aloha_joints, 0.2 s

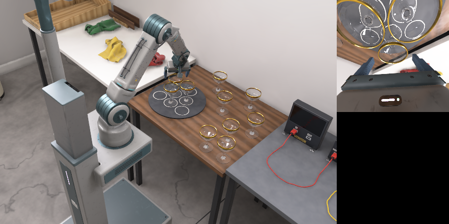R joints 10 34 20 108 19 24 -63, 600 123 132, 25 33 -91, -79 61 0, 110. Torso joints 489. Base. Camera -602 -916 1220, 56 51 -65, 69 -73 3
[0.166, 0.586, 0.341, 1.893, 0.326, 0.411, -1.103, 1.00, 0.489, 0.000, 0.000, 0.000]

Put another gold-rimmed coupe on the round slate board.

[0.111, 0.557, 0.264, 1.840, 0.307, 0.478, -0.998, 1.00, 0.489, 0.000, 0.000, 0.000]
